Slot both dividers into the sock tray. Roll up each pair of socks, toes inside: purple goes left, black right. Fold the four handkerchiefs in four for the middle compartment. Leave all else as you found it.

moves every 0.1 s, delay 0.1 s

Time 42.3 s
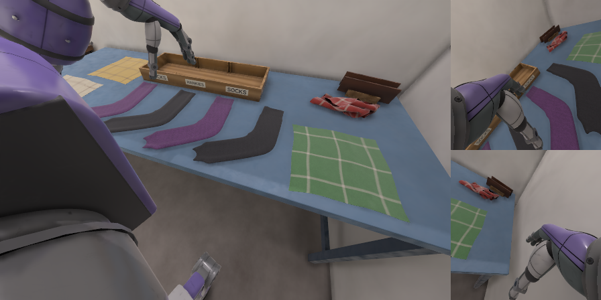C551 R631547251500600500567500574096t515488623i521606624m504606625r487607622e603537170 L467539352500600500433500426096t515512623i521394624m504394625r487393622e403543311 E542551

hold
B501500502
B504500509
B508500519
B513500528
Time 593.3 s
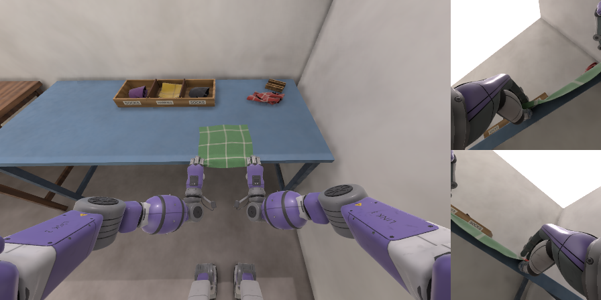C554 R527648342501548588500412548012t515533624i521560626m504561626r488561622e569588273 L472648342501547588499588453004t515462624i521444625m504443624r487447622e427591268 E500554

hold
Lt500505501i500496500m500497501r500493500
R500499500t500504501i500493500m500495500r500495500 L500499500t500496501i500505500m500503501r500505500
R500498499499500500500 L500498498499500500500t500496500i500505500r500505500
R500497498498500501500t500505500i500492499m500494500r500495500 L500497498498500500500t500494500i500506500m500505500
R500497497498500501500t500507500i500492499m500494500r500495500 L500497498498500500500t500493500i500506499m500506500r500504500
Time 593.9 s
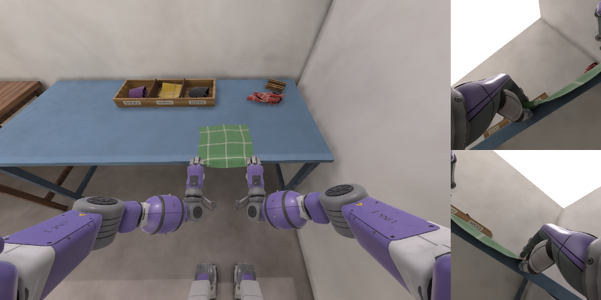C554 R527647341501549587500413549004t515536625i521554626m504557626r488557622e571587274 L472647341501548588499588452000t515460625i521446626m504445626r487450622e426590268 E500554

R500498498i500494499m500494500r500495500 L499498498498500500500i500506499m500505500
Rt500507500i500495499m500494500r500495500 Lt500493499i500507498m500506500
Rt500508499m500494500r500495500 Lt500491497m500504498
Rt500509497i499495498m500498499r500496500 Lt501482494i499512496m500506497
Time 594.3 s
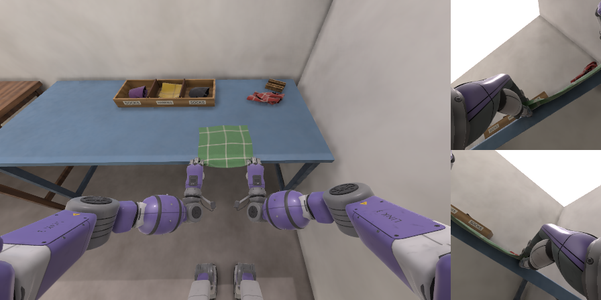C554 R527647341501550587501413550000t515539626i522551626m504550626r488551622e572587274 L472647340501550586499586450000t515460626i522447626m504449627r487453622e424589268 E500554

Rt501519494i498489496m500494497r500497500 Lt502474491i498516494m501507496
Rt502526491i498485494m501492496 Lt502473489i498517493m501507496
Rt503527490i498484493
Rm501491496 Lm500506497
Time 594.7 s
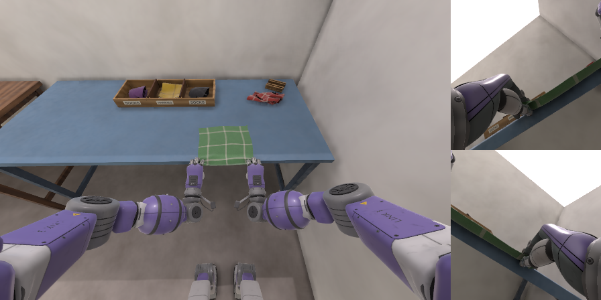C554 R527647341501550587501413550000t515542626i524549625m504549626r488547622e572587274 L472646340501550587499587450000t517457626i527449626m504452625r487453622e424589268 E500554

Li491514494
Lt502477491
Lt503478491
Li499519492
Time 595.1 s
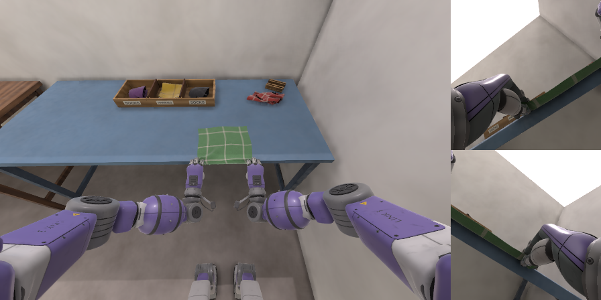C554 R527647341501550587501413550000t513543625i521551626m503549627r488547622e571587274 L472646340501550587499587450000t512454624i520445627m503452625r487453622e424589268 E500554

hold
Li499520492
hold
R500499500499500500500 L500499500
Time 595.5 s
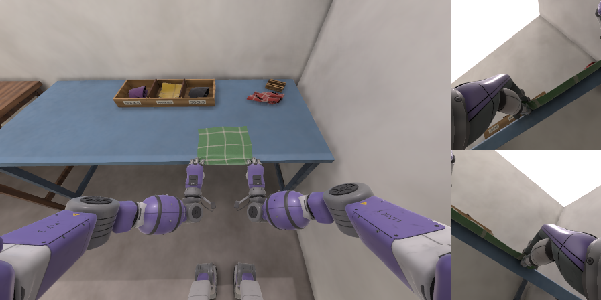C554 R527647341501550587501413550000t513543625i521551626m503549627r488547622e571587274 L472646340501550587499587450000t515453625i526447626m503452625r487453622e424589268 E500554

R500492500497500500500 L501493501498499499500i492516493
R500484501496500500500 L501485502496499499500i492515494
R500476502494500500500 L500476503494500500500
R500471503492500500500 L500471503493500500500
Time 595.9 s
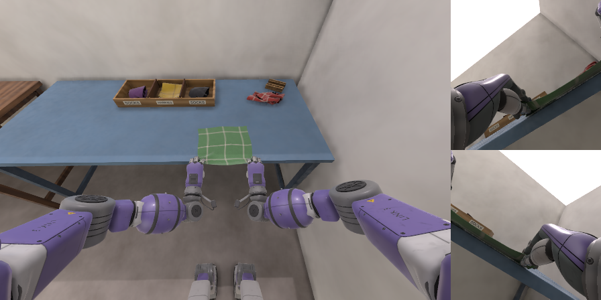C554 R527642341501554584501416554000t513543625i521551626m503549627r488547622e578582276 L472642341500554584500584446000t515453624i528449626m503451625r487453622e418586269 E500554

R500467504491500500500e524474511 L500467505492500500500e476479508
R500468505491499500500e521474511 L501468506491500500500e479478509
R500469506491499500500e519475508 L500469506490500500500e481479507
R500468507490500500500e518476507 L500468507490500500500e482479507
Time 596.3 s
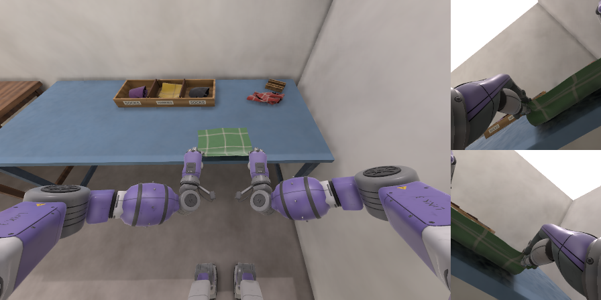C554 R527629342500565576500424565000t513543625i521551626m503549627r488547622e588571280 L472629343500564576500576436000t515453624i528450626m503451625r487453622e409577273 E500554

R500468507490500500500e516476506 L499468507491500500500e485480507
R500467508491500500500e514476506 L500468507490500500500e486480507
R500468508491500500500e512476506 L500468508490500500500e489479508
R500468508490500500500e511475506 L500468508490500500500e490478509
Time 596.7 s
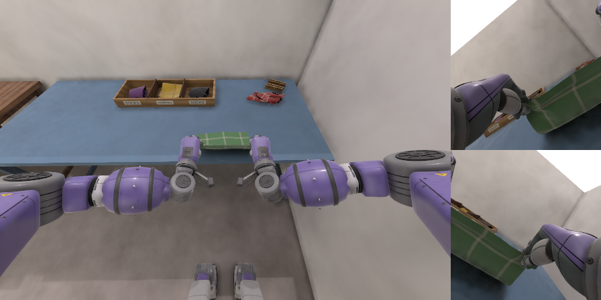C554 R527617345500574567500433574000t513543625i521551626m503549627r488547622e593563282 L472617345500574567500567426000t515453624i528449626m503451625r487453622e404570275 E500554

R500468507490500500500e509475506 L500468507491500500500e492478509
R500469507490500500500e508476506 L500468506490500500500e493478509
R500467507490500500500e506475506 L499467507490500500500e494477510
R500468507489500500500e505474506 L499468507490500500500e496477511
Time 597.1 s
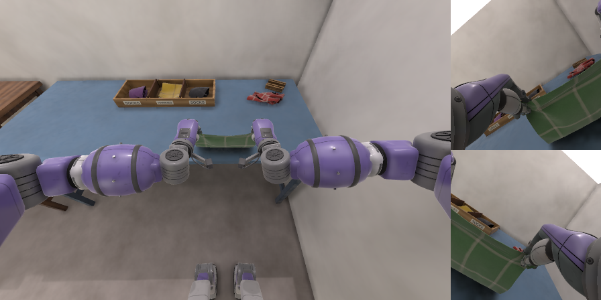C554 R527601348500584554500446584000t513543625i521551626m503549627r488547622e598549285 L472601348500584554500554416000t515453624i528449626m503451625r487453622e400558280 E500554

R500468507489500500500e503474506 L500469507489500500500e498477511
R500468507489500500500e502474505 L500469506489500500500e499477511
R501471506490500500500e501476505 L500470506490500500500
R500474505491500500500 L500474505491500500500
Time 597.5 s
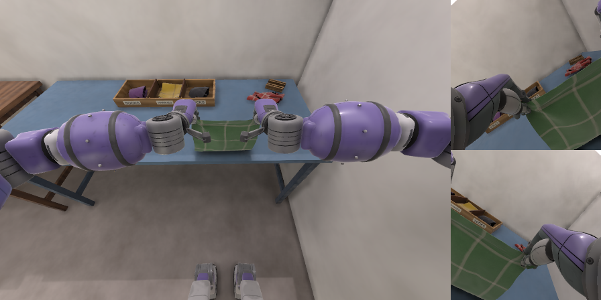C554 R527587350500592540500460592000t513543625i521551626m503550627r488547622e599538287 L472588350500592540500540408000t515453624i528450626m503451625r487453622e399548285 E500554

R500479504493500500500 L500479504493500500500
R500485503495500500500 L500485503495500499500
R500493502 L500493502
L500497501499500500500
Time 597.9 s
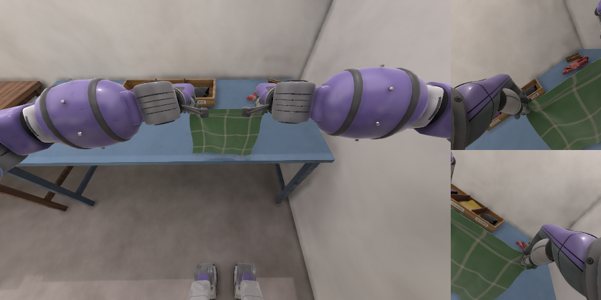C554 R527579351500595531500469595000t513543625i521551626m503550627r488547622e599533288 L472579351501595531500531405000t515453624i528450626m503451625r487453622e400544287 E500554

R500500500
hold
hold
hold
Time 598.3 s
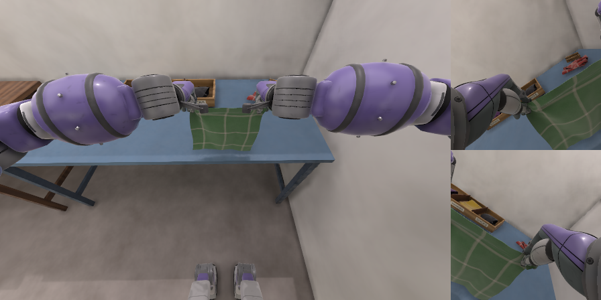C554 R527579351500595531500469595000t513543625i521551626m503550627r488547622e599533288 L472579351501595531500531405000t515453624i528450626m503451625r487453622e400544287 E500554

hold
hold
R500505503501500500500 L500505504501500500500
R500509508503500500500 L500509508503500501500
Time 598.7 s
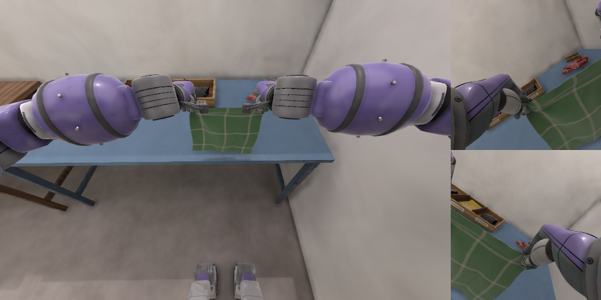C554 R527579351500595531500469595000t513543625i521551626m503550627r488547622e599534288 L472579351501595531500531405000t515453624i528450626m503451625r487453622e400544287 E500554

R500514512504500500500 L501514512504500501500
R500516515505501499500 L501517516505500500500
R500518516505501499500 L500518517505500500500e505508501
R500518517504500500500 L500518517505500500500
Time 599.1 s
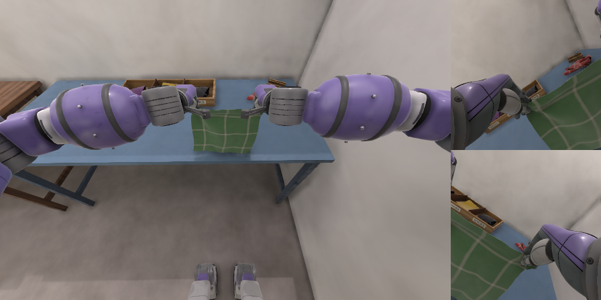C554 R527585356501593536501464593000t513543625i521551626m503550627r488547622e597537289 L472585356500593536499536407000t515453624i528450626m503451625r487453622e402547287 E500554

R501518516504500501500e494509502 L500518517504500500500
R500520516503500500500e493509503 L500520516503500500500
R500519517503500500500e492510503 L500519516503500500500
R500519516503500500500e492511503 L500519516503500500500
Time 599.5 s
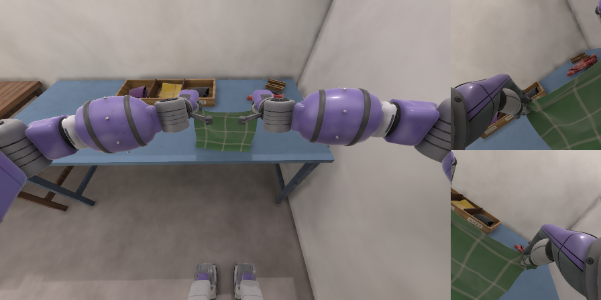C554 R527594365501591542501458591000t513543625i521551626m503550627r488547622e593543291 L472594365500591542499542409000t515453624i528450626m503451625r487453622e405552288 E500554

R500518516504500500500 L500518517504500500500
R501519516504500500500 L499519517504500500500
R500518516503500500500 L500518516503500500500
R500519516503500500500 L500518516503500499500
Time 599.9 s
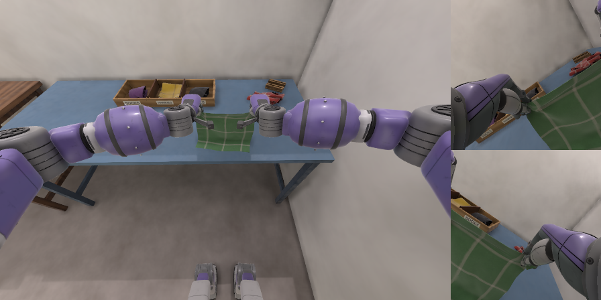C554 R528601371501589546501454589000t513543625i521551626m503549627r488547622e590547292 L472601372500589546499546411000t515453624i528450626m503451625r487453622e408556289 E500554

R500519517503500500500 L500518516503500500500
R500518517504500500500 L500519516503500500500
R500517515e488509503 L500517516504500500500
R500515513503500500500e489508503 L500515514
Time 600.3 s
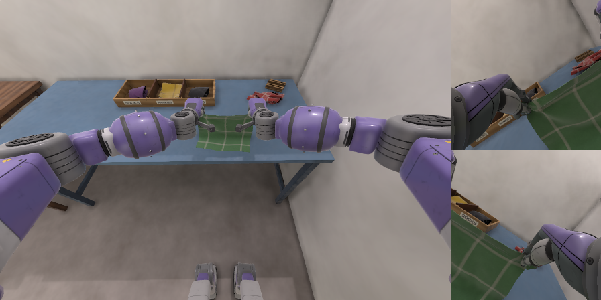C554 R528610380501586550501450586000t513543625i521551626m503549627r488547622e584554293 L473610380500587550499550413000t515453624i528450626m503451625r487453622e415562290 E500554

R501512511e491507502 L499512511502500500500
R500510507502500500500 L500509507502500500500
R500503504 L500503503
hold
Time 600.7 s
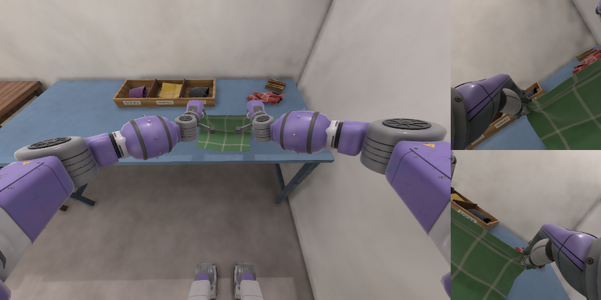C554 R528615384501585553501447585000t513543625i521551626m503549627r488547622e581556294 L473615384500585553499553415000t515453624i528450626m503451625r487453622e418564290 E500554

L500500500
hold
hold
hold
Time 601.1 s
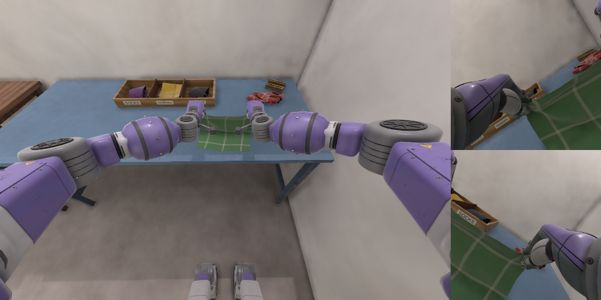C554 R528615384501585553501447585000t513543625i521551626m503549627r488547622e581556294 L473615384500585553499553415000t515453624i528450626m503451625r487453622e418564290 E500554

hold
R499504496501500500500 L499504497501500500500e499500499
R498509492502501500500 L498508494503501499500
R497513488504501501500 L498513490504501499500
R497514485505501501500 L498516488504502500500
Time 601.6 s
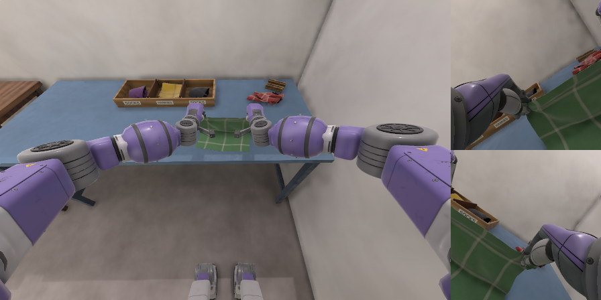C554 R527618381501583556502444583000t513543625i521551626m503549627r488547622e580560292 L472618382501583556499556417000t515453624i528450626m503451625r487453622e417567288 E500554

R497517483505502500500 L497517487505502500500
R497517484505502500500 L497517488505502500500
R496519485504502500500e494514495 L497519489504502500500
R496518486504502500500e493512496 L497518490504502499500
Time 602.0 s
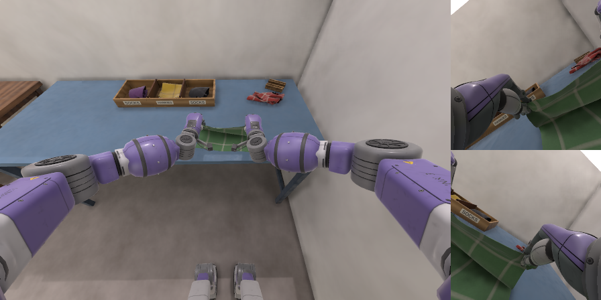C554 R526625374503579561504439579000t513543625i521551626m503549627r488547622e579566289 L471626377503579561496561421000t515453624i528450626m503451625r487453622e416572283 E500554

R496519486504502500500 L497519490504502499500
R497519487504502499500 L497519490504501500500e503508493
R498520488503501499500 L497520491503501500500
R497520489502501500500 L498520492502501500500
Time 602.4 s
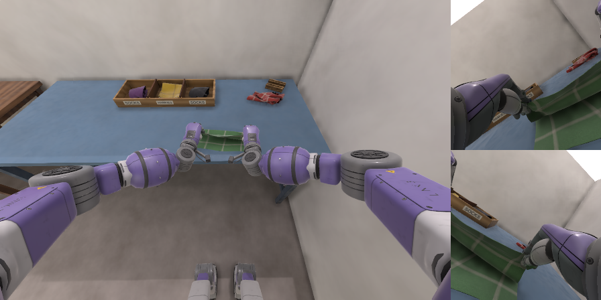C554 R524633369505576565506435576000t513543625i521551626m503549627r488547622e576571287 L470633374505576565495566425000t515453624i528450626m503451625r487453622e417576281 E500554

R498521490502502500500 L498521492502501500500
R498518493502501500500 L499517495502501500500
R499514495502501500500 L499514496502501500500
R499509497 L500510497
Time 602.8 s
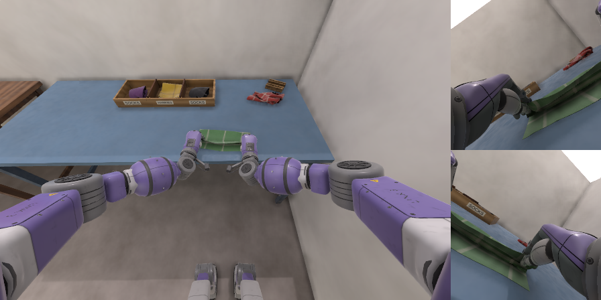C554 R523642365506573568507432573000t513543625i521551626m503549627r488547622e570578284 L469642371506573568494568427000t515453624i528450626m503451625r487453622e420581278 E500554

R500505498
hold
L499500501
hold
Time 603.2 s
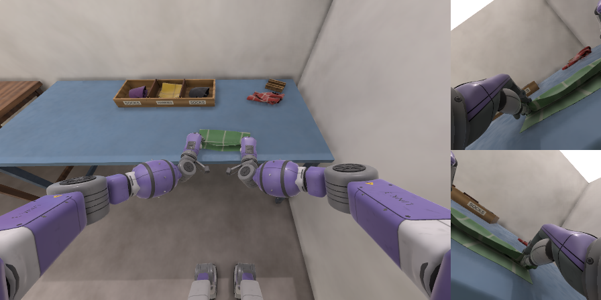C554 R523643365506573568507432573000t513543625i521551626m503549627r488547622e570579283 L469643370506573568494568427000t515453624i528450626m503451625r487453622e421581277 E500554

hold
hold
L500499499
R500499500t503520493i499487495m502493496r500501500 Lt502484493i492511495m501505497r500499500
R500498499t502507497i500497498m501501498r500506500 L500499499t501497498i493504498m501499499r500494500
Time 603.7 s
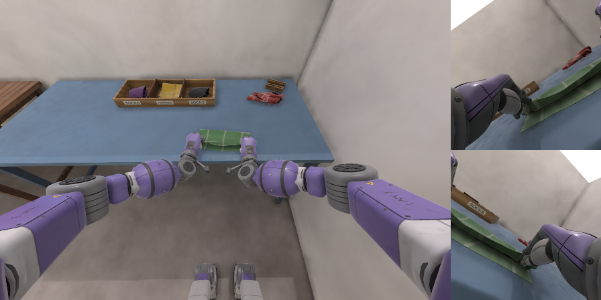C554 R523643365506573568507432573000t513543625i520551626m503549627r488547622e570579283 L469643370506573568494568427000t514453624i527449626m503451625r487453622e420581277 E500554

R500498499t502503498i500498499m501500498r500503500 L500498499t501502500i494502499m501500500r500497500
R500498499t502496499i501505500m500506499r500507500 L499497499t502510501i497498499m501495500r500493500
R501498499t503501498i501505500m501502499r500502500 L499498498t501509501i497501499m500496500r500497500
R501498498t504497498i501512499m500507500r500507500 L500498498t501515500i497496497m500489500r500492500
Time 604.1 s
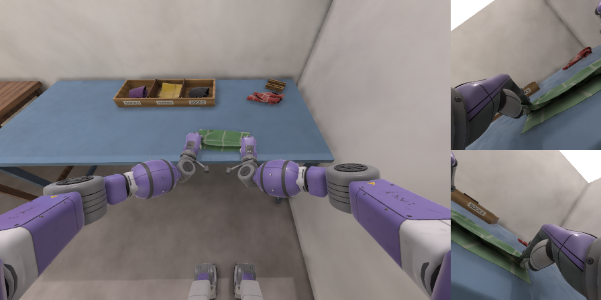C554 R523642364506573568507432573000t514539625i521552626m504554625r488554622e571579283 L469642370506573568494568427000t516459624i522444626m504448625r487447622e419581277 E500554

R500498497t502500499i500508498m500501500r500501500 L500498497500501500500t500508500i498500498m501494501r500498500
R500497494t501494500i500510499m500506500r500506500 L500496494t500507500i500494500m501494501r500494500
R500495489t499495501i500504501r500505500e507497500 L499495489t500503500i501495501m500497500r500495500
R499493481t499490501i500506501m500510500r500510500e511497498 L499493480t500507500i501490501m500492500r500490500
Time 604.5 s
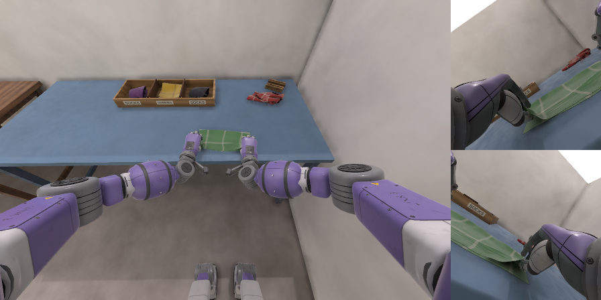C554 R523640361506573568507432573011t516535624i521562624m504559625r488559622e573578283 L469640367507573568493568427013t515468624i520440625m504440626r487440622e416580275 E500554

R499491476499499499500t499495500i500501501m500505500r500505500e514497496 L499492474t500501500i501497500m500497499r500496500
R496490482496496499500t500492500i500506500m500508500r500508500 L499492475501499500500t500506500i500494500m500494500r500493500
R494489493493492500500t500498500i500502500m500502500r500502500 L497492480502499500500t500502500i500498500m500498500r500498500e488497493
R492489499491490500500t500494500i500507500m500506500r500506500 L496493483502499500500t500505500i500495500m500495500r500496500
